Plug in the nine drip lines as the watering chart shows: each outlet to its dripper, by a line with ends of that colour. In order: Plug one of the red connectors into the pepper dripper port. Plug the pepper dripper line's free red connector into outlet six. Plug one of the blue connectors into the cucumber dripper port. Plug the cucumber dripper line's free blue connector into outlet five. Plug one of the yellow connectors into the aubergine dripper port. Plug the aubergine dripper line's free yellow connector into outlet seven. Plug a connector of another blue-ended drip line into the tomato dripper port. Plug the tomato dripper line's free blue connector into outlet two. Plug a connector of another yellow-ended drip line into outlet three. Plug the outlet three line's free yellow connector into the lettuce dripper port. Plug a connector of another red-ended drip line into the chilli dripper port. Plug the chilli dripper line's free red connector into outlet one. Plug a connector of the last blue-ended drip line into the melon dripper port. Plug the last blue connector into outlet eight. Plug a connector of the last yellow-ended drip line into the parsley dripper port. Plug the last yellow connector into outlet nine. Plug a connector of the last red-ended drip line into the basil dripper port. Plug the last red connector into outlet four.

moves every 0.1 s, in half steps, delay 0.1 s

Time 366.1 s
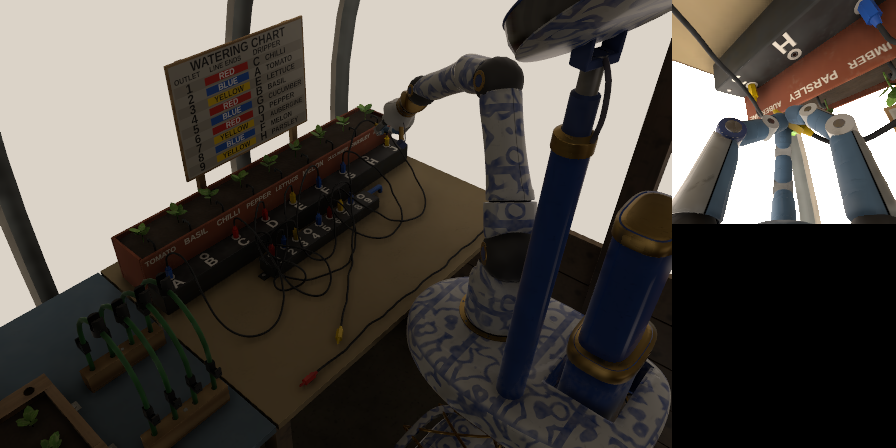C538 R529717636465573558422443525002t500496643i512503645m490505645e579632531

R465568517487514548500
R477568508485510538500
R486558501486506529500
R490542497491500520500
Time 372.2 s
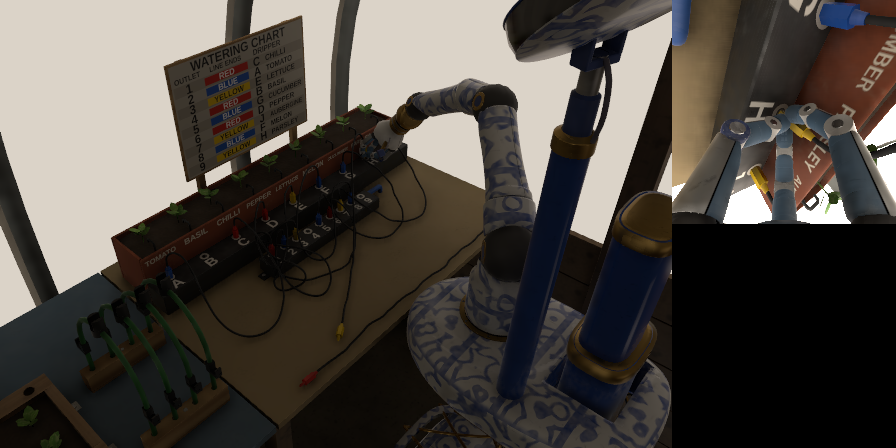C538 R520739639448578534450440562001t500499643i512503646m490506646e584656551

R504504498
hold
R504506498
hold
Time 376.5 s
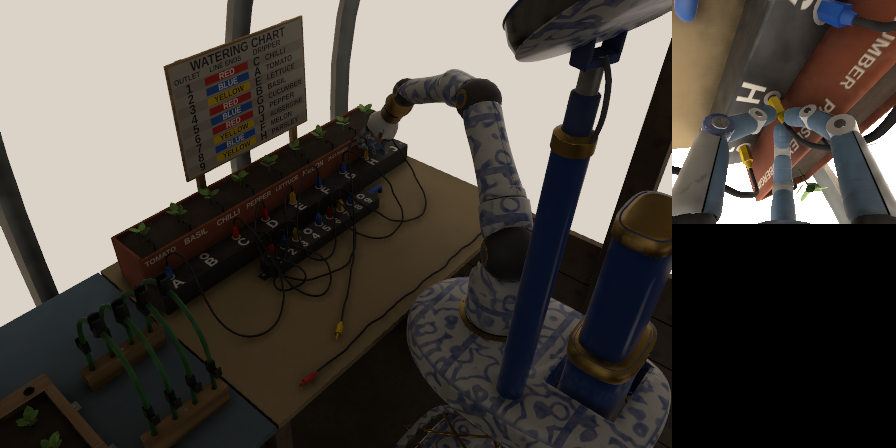C538 R519733640461585536438447558008t500482647i510503643m492502643e574651548

R497526501
R498534499
R500540500
R498540499m506497498
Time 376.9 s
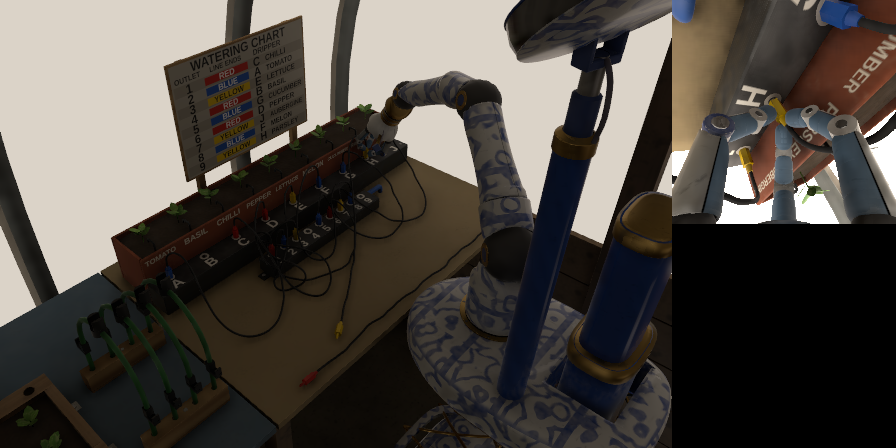C538 R519735640461584537438446557009t500482647i510505643m492505642e574652548

R498534499i491496496
hold
R498530499
R496530500
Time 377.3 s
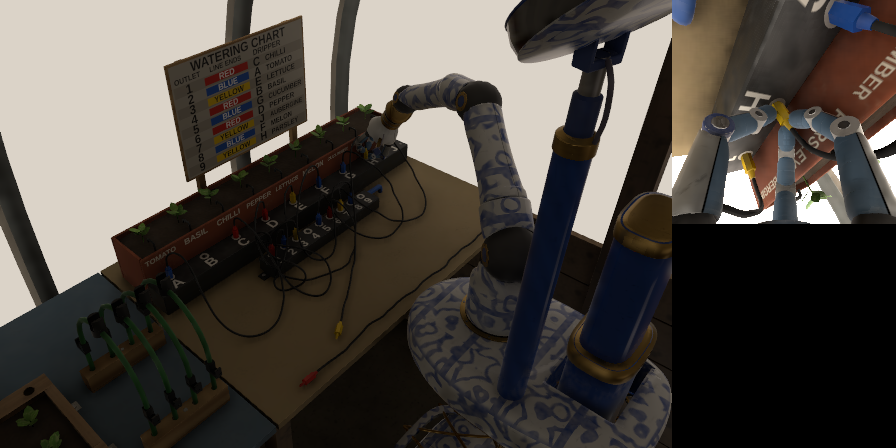C538 R519737640461584538438446557012t500482647i510509644m492508642e575653549

R495530502
hold
R495528502
R496516500
R498504499
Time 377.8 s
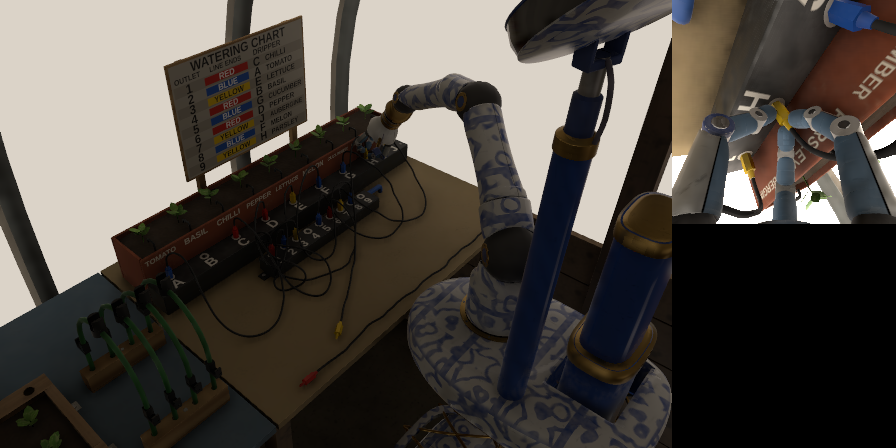C538 R519737640461584538438446557011t500482647i510508643m492507641e574653549

R498492499
R498482499
R498484499i492497496
Ri494499497m509499496
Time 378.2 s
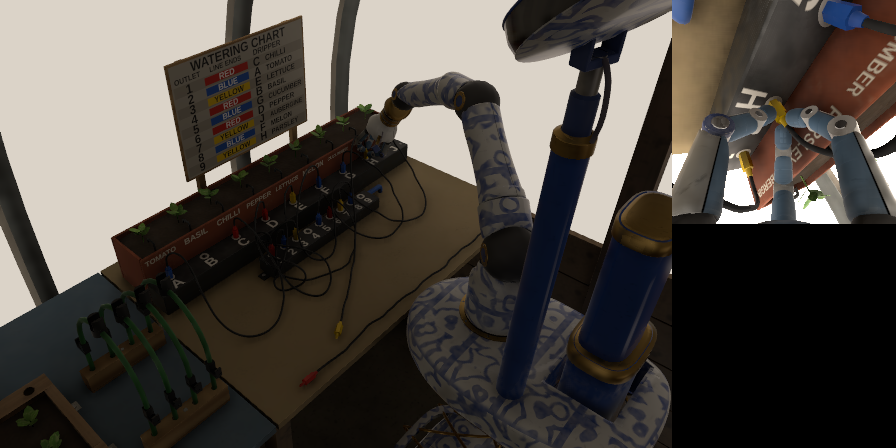C538 R519735640461585536438447558010t500482647i509505644m490504643e574653548

hold
Ri494499498
hold
hold
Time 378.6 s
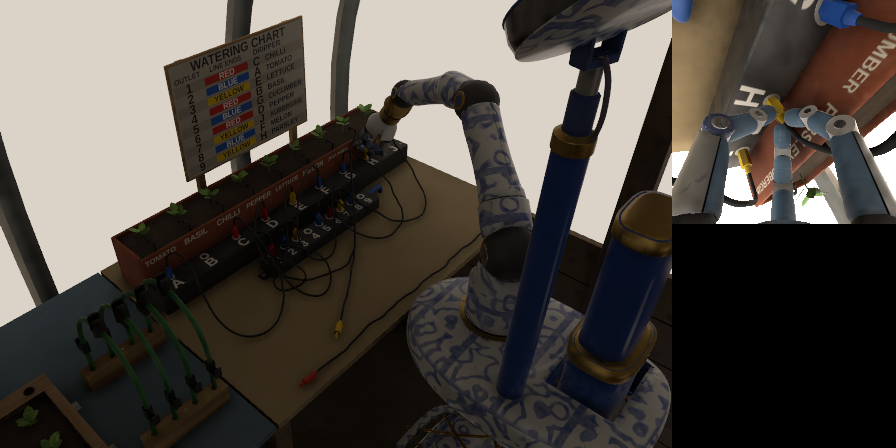C538 R519735640461585536438447558009t500482647i510504644m491503643e574652548

R501494498
R501492498
hold
R501494498i494499497m507499497
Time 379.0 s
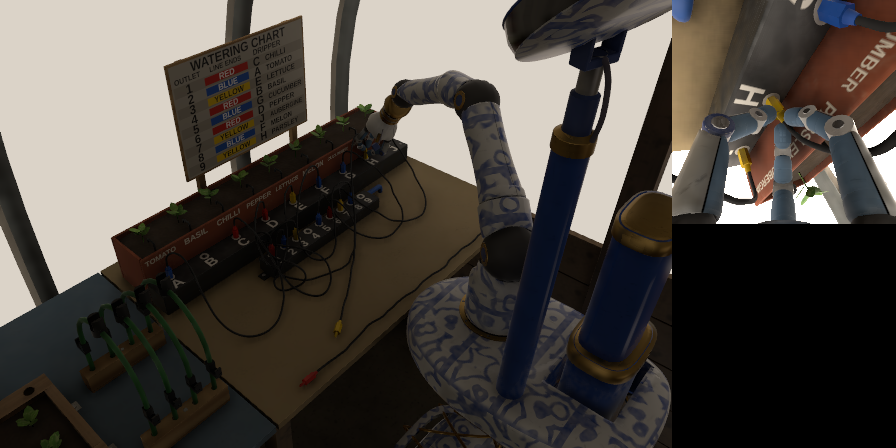C538 R519734640461585536438447558009t500482647i510503644m492503643e574652548

Ri494498497m506499497
Rm506498498
Rt500497500i509508503m489509504
R501498498t500492500i516513503m482514504
R501502498t500488500i522517502m477517503
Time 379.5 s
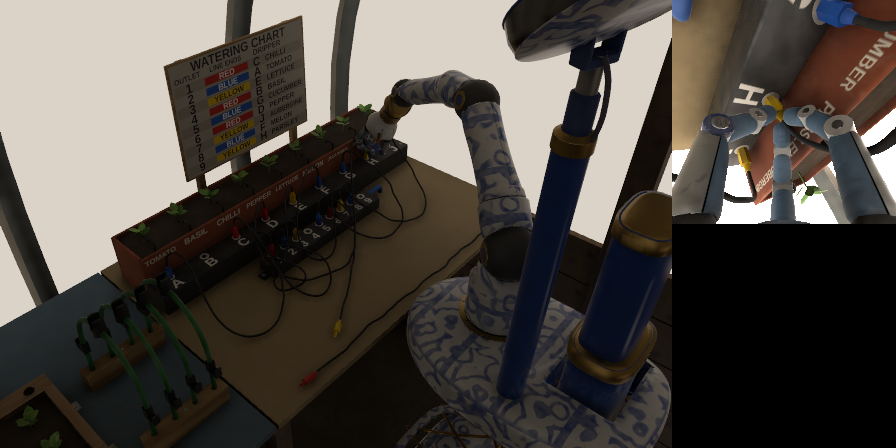C538 R519734640461585536438447558010t500482647i510503645m491503644e574652548

R502506497i519514500m488508501
R505502496i514510499m496502500
R507494492i509507499
R514490483
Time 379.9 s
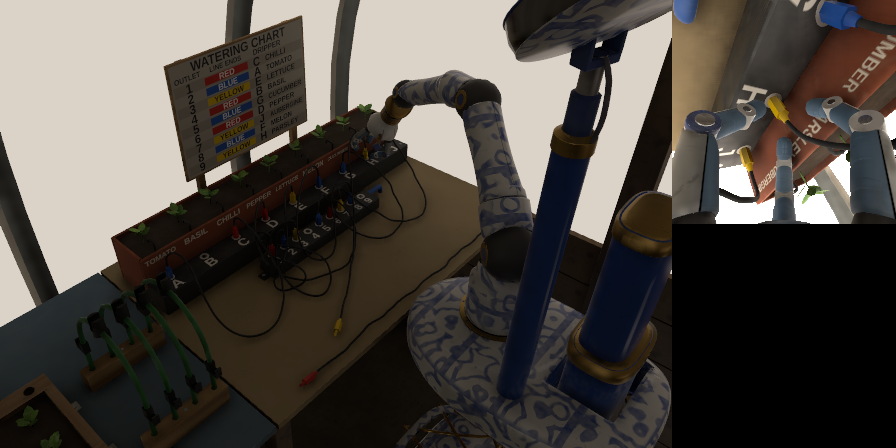C538 R519734640461585536438447558049t500470647i530518646m473516647e574652548

R525482473498502499500i501501500m501499500
R534476460495506497500i498499500
R542472441488510493500i496497501
R548472424483514490500i494495501
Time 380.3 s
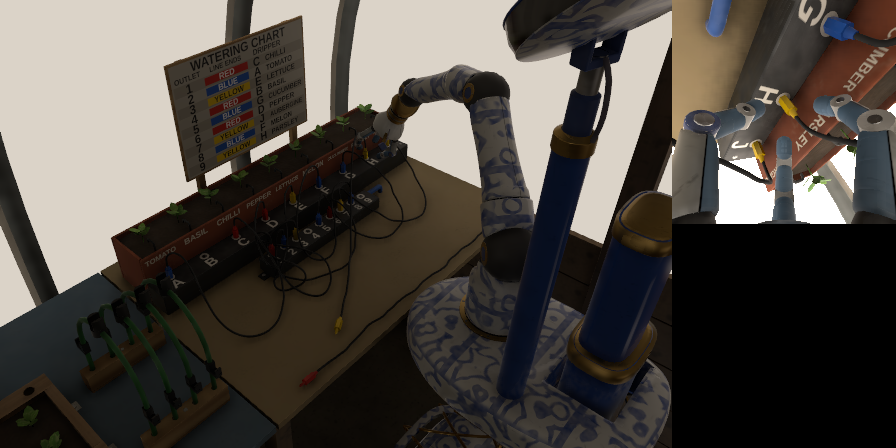C538 R524731634463586536439448560052t500470647i534521646m474516647e578644543

R549476410475520488500i493495501
R547478400470524488500i495496500
R546480395467524488500
R538484393466524490500
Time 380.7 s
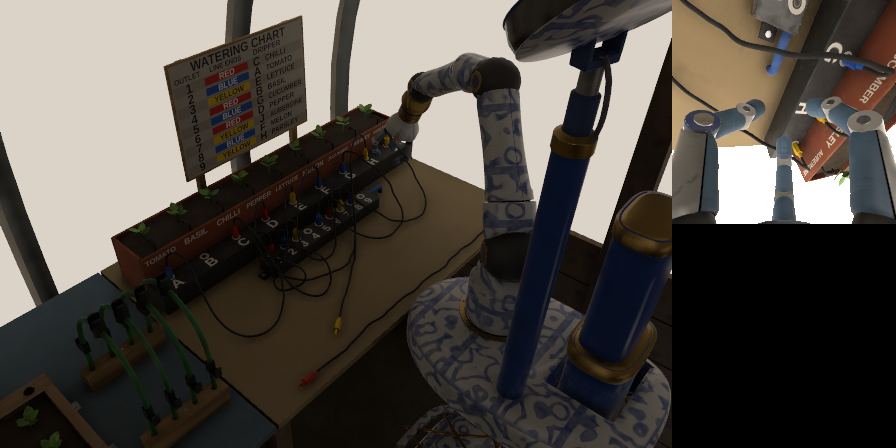C538 R535725614474593525445464575046t500470647i528517647m474515647e577631530

R522490393466524490500i499499500
R501498393465524492500
R479508391466522495500
R464514392468520496500
